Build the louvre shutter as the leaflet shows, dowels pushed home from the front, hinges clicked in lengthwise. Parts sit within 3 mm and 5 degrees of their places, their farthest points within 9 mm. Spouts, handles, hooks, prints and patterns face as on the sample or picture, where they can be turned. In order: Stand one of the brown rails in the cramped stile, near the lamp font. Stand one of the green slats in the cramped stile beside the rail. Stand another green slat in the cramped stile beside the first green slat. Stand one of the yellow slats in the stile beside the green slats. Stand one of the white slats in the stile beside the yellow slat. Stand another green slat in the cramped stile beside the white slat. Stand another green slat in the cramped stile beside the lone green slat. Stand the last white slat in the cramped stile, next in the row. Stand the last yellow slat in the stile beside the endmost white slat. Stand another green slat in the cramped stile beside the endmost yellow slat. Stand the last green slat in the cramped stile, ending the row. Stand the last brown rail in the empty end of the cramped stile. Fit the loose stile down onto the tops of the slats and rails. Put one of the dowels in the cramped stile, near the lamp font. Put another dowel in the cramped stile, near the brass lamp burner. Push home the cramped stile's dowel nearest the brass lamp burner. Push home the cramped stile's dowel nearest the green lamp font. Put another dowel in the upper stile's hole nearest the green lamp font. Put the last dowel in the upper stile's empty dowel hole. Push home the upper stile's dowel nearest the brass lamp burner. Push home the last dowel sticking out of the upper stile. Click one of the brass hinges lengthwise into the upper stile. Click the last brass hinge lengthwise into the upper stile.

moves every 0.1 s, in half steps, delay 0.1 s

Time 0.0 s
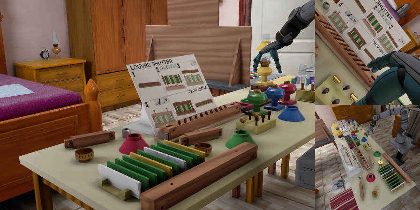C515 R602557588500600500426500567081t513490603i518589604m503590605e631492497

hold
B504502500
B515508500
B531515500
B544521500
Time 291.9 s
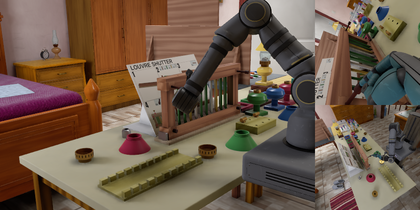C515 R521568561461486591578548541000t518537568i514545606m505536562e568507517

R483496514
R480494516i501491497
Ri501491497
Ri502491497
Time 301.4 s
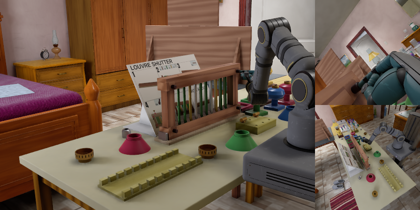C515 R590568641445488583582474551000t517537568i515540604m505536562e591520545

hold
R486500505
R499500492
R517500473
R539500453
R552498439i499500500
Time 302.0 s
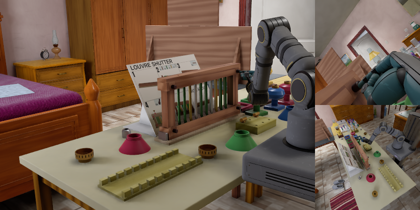C515 R590569640444489582581474552000t517537568i515537603m505536562e592519544

R546498434i499504502
R527500446
R515500469
hold
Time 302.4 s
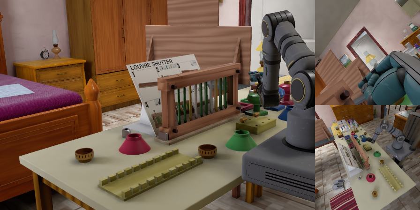C515 R598569629444489582581474552000t517537568i515540604m505536562e594515542

hold
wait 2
Rt500500502i500504501m500500501
Rt499498517i499517504m499501512
Rt497482533i500533504m499510529
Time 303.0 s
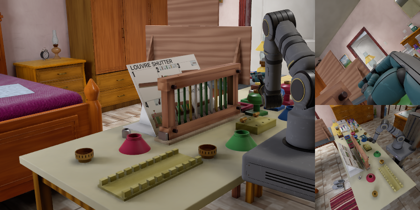C515 R599569628444489582581474552000t517537568i515540604m505536562e595514542

Rt496462534i503543500m499536540
Rt497458522i504536497m501547531
Rt498466506i505522496m501543516
Rt499482499m501526503
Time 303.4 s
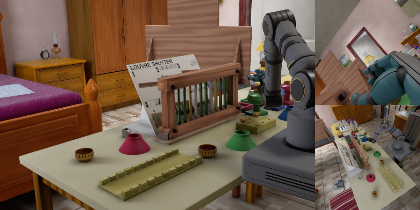C515 R599569628444489582581474552050t514508605i516579607m504563603e595514542

Ri502503499m501512500
Rt500496499
Rt500502500i501499500m500501499
R498502498501498494500t500509501i501495501m500494500
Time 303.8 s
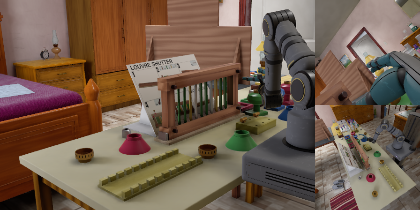C515 R599569628444489582581474552081t513490603i519588605m505589606e595514542

R497506492499492486500t500512501i501490500m500489500
R493512487496486476500t500514501i500491500m500488500
R492516483495480467500t500512500m500488500
R490520481494478461500t500512500i500493499m500488500
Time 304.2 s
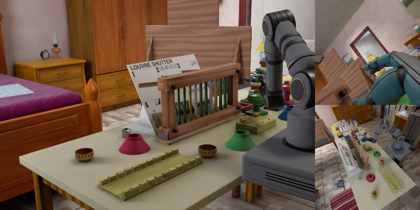C515 R598569627441492581579471554069t513499605i520579607m505582605e595515542

R490520479496476457500t500512500i500490500m500488500
R490520479494476457500t500512500i500490500m500488500
R490520479494476459500t500510500i500489500m500488500
R490520479494476459500t500503500i500489500m500495500
